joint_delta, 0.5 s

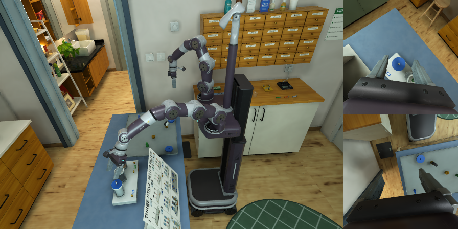R joints 37 -1 15 116 0 50 -37, 300 -368 301, 0 0 -100, 0 100 0, 94. L joints 22 61 -2 54 -17 37 -150, 664 477 231, 40 35 -85, 66 -75 0, 65. Torso joints 805. Base. Camera 308 1186 1111, 2 -81 -59, -100 2 -6

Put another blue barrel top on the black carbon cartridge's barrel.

R501500500500500500499500 L465330509632465547580503 B500500500
